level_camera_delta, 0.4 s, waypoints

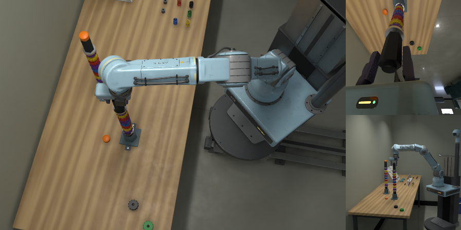R -147 1086 443, -1 100 -1, 100 1 -4, 47. Base. Camera 2211, 1 94 34, 100 -1 0

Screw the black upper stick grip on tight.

R494499516500408501500 B500500500
